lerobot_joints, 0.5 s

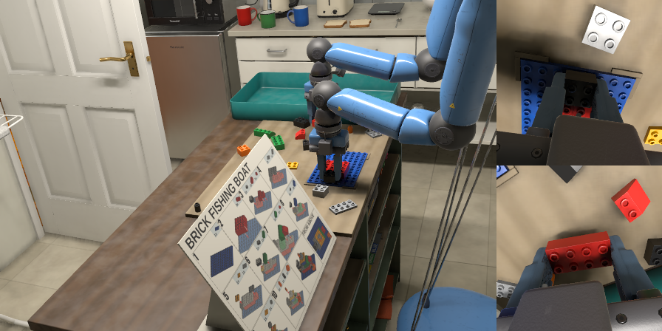R joints 2 7 99 0 -105 -67, 473 -227 929, 0 0 -100, 91 -42 0, 63. L joints -25 3 99 0 -101 107, 418 60 902, 1 0 -100, 99 -13 0, 31. Torso joints 794. Base. Camera 228 1400 1657, 26 -85 -46, -96 -24 -11
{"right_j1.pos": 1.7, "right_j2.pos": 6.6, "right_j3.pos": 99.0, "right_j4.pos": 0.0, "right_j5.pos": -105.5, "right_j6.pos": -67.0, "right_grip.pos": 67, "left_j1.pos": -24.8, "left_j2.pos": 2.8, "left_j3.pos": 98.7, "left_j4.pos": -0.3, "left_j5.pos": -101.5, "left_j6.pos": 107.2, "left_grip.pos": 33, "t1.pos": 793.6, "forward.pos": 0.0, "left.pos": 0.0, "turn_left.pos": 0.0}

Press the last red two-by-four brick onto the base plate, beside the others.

{"right_j1.pos": 1.7, "right_j2.pos": 6.8, "right_j3.pos": 98.9, "right_j4.pos": 0.0, "right_j5.pos": -105.7, "right_j6.pos": -67.0, "right_grip.pos": 56, "left_j1.pos": -25.0, "left_j2.pos": 2.7, "left_j3.pos": 98.2, "left_j4.pos": -0.5, "left_j5.pos": -101.1, "left_j6.pos": 107.3, "left_grip.pos": 0, "t1.pos": 793.0, "forward.pos": 0.3, "left.pos": 0.0, "turn_left.pos": 0.0}
